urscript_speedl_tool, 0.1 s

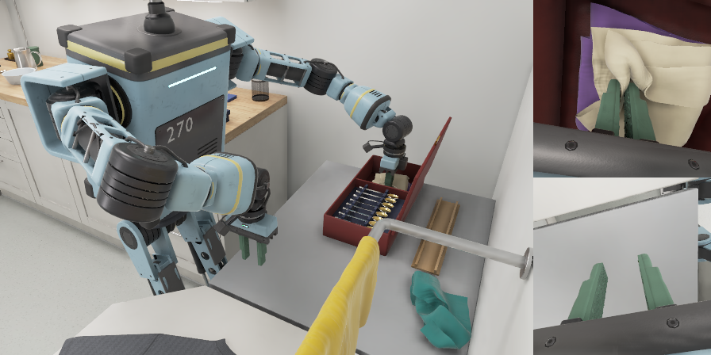R -47 649 738, 1 100 -1, -86 1 51, 34. L 389 716 1153, -1 100 0, 52 0 86, 7. Base. Camera 750, -1 50 86, 100 2 0

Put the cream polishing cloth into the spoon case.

speedl(in_tool([0.000, 0.000, 0.000, 0.00, 0.00, 0.00]), a=5) # right
rq_move(176) # right
speedl(in_tool([-0.001, -0.021, -0.006, 0.00, 0.00, 0.00]), a=5) # left
rq_move(167) # left
set_base([0.000, 0.000, 0.00])
